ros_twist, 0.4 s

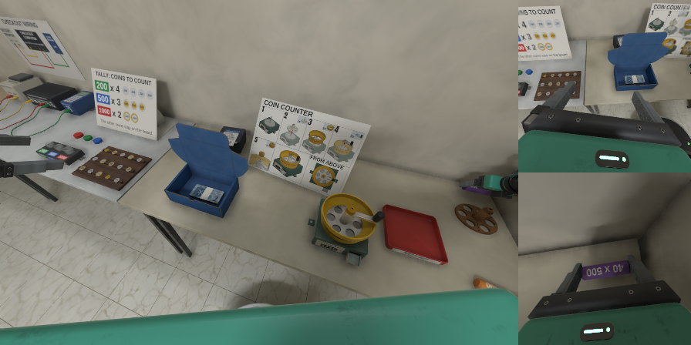R 532 -899 840, 52 -21 -83, -38 -92 0, 86. L 475 452 1164, 70 -36 -62, -55 -82 -14, 110. Base. Head -4 48. Camera 133 -8 1443, 67 -4 -74, -7 -100 0

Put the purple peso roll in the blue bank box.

right_twist: {linear: {x: 0.030, y: 0.151, z: 0.134}, angular: {x: 0.04, y: -0.03, z: 0.25}}
right_gripper: {position: 0.076}
left_twist: {linear: {x: -0.001, y: 0.000, z: 0.000}, angular: {x: 0.00, y: 0.00, z: 0.00}}
left_gripper: {position: 0.110}
cmd_vel: {linear: {x: 0.000, y: 0.000}, angular: {z: 0.000}}
head: {pan: 0.00, tilt: 0.00}
